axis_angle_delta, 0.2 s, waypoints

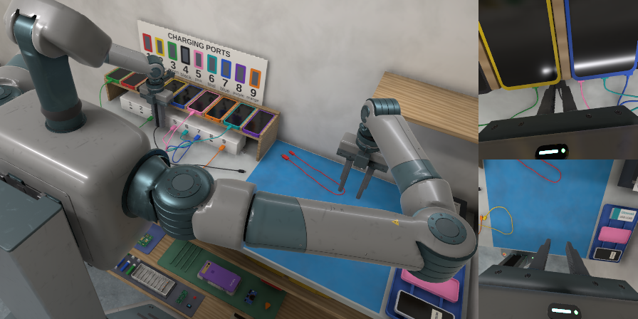R 499 -489 1098, 0 0 -100, -1 -100 0, 40. L 669 309 883, 0 0 -100, 0 -100 0, 15. Base. Camera -280 -501 1839, 66 31 -68, 47 -88 6

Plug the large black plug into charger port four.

right position: 0.0 0.0 0.0
left position: 0.5 0.0 0.0; rotation: 0.11 -0.99 0.11 0.1; gripper: 0.8
base: 0.0 0.0 0.0
